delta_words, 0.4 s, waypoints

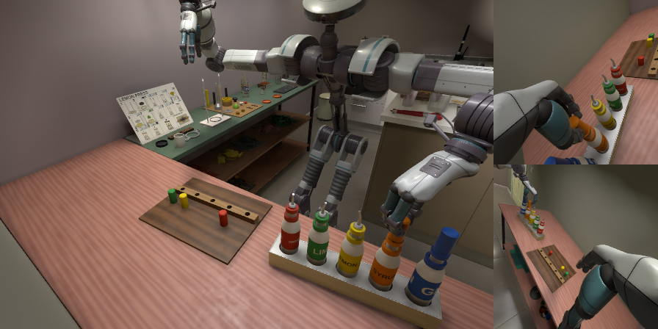R -228 161 1161, 0 100 0, -11 0 -99, 119, tips 21 -14 152, 30 130 154, 6 130 155. L 322 409 410, -1 100 1, 90 0 44, 20, tips 22 -37 153, 34 -77 154, 9 -77 154. Base. Camera 677, -2 52 85, 100 4 0

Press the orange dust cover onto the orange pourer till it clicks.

R right 0t500500500i500500500 L left 1 down 13 close 16t503479493i499511497m499510496 B500500500
